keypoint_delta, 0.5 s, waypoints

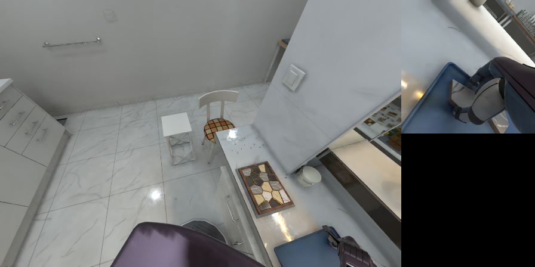R 580 749 -12, 2 100 0, 98 -3 22, 20, tips 13 16 104, 13 61 105, 5 37 61, -8 34 54, -18 33 49. Base. Camera 767, 0 79 62, 100 0 0

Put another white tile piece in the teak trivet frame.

R499482503515500503485501498t500508499i501493499m500500496r500500497l501500497 B500500500
